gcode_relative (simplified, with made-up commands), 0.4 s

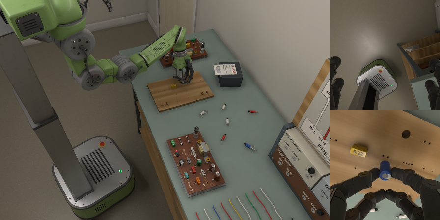R 564 -230 71, 3 -25 -97, 99 10 0, 13, tips 18 -14 146, 18 15 146, -18 6 146, -18 -5 146. L 441 448 190, 0 0 -100, 80 -60 0, 126, tips 18 74 147, 18 -74 147, -18 -74 147, -18 74 147. Base. Camera -131 -1034 1124, 37 52 -77, 81 -58 -1

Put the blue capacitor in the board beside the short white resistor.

T1 G91 G1 X-47.6 Y-84.3 Z34.5 A0.2 B0.1 C-15.5 S0.2
T2 G91 G1 X-0.2 Y0.0 Z0.1
